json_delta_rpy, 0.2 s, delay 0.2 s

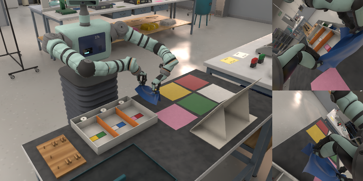R 329 192 152, 1 3 -100, 1 100 3, 0, tips 13 38 103, 19 45 105, 4 40 103. L 462 190 152, -1 -2 -100, 1 100 -2, 0, tips 12 -32 103, 17 -44 105, 3 -46 104. Base. Camera 1306 -686 856, -66 56 -50, 65 76 0

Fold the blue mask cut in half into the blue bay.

{"right": {"position": {"x": 11.2, "y": -21.7, "z": 0.6}}, "left": {"position": {"x": 11.3, "y": -22.0, "z": 1.0}, "rotation": {"roll": -0.3, "pitch": 0.0, "yaw": -0.1}}}
